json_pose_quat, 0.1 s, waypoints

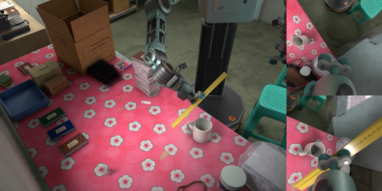R 713 -211 241, 6 75 -66, 16 64 75, 0. L 644 84 375, 0 0 -100, 0 100 0, 40. Camera 1425 -329 947, -71 -11 -69, -9 99 -7
{"right": {"position": [0.713, -0.211, 0.241], "rotation": [0.007, -0.087, -0.906, -0.415], "gripper": 0.000}, "left": {"position": [0.644, 0.084, 0.375], "rotation": [0.000, 0.000, -1.000, 0.000], "gripper": 0.040}}

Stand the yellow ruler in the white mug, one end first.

{"right": {"position": [0.719, -0.187, 0.268], "rotation": [0.010, -0.155, -0.856, -0.492]}}
